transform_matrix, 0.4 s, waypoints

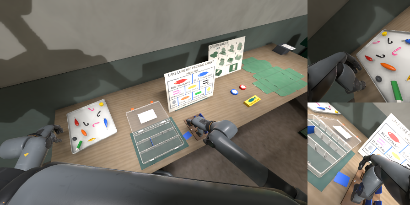R 418 -213 68, 0 0 -100, 82 57 0, 28, tips 17 16 107, 27 77 109, 6 44 75, -13 41 66. L 282 572 98, 4 2 -100, -87 -50 -4, 34, tips 17 -21 123, 26 -72 124, 6 -72 124, -13 -40 66. Base. Head 6 54. Camera 122 7 729, 58 6 -81, 10 -99 0
right matrix: -0.573 0.820 -0.001 0.418 0.820 0.573 0.002 -0.213 0.002 0.001 -1.000 0.068; gripper: 0.028; thumb: 0.017 0.016 0.107; index: 0.027 0.077 0.109; middle: 0.006 0.044 0.075; ring: -0.013 0.041 0.066
left matrix: 0.499 -0.866 0.036 0.282 -0.867 -0.498 0.020 0.572 0.001 -0.041 -0.999 0.098; gripper: 0.034; thumb: 0.017 -0.021 0.123; index: 0.026 -0.072 0.124; middle: 0.006 -0.072 0.124; ring: -0.013 -0.040 0.066
base: 0.000 0.000 0.000
head: 0.105 0.946

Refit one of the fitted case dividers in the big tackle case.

right matrix: -0.513 0.859 0.006 0.403 0.859 0.513 0.003 -0.195 0.000 0.007 -1.000 0.008
left matrix: 0.499 -0.866 0.036 0.282 -0.867 -0.498 0.020 0.572 0.000 -0.041 -0.999 0.098; ring: -0.013 -0.040 0.067
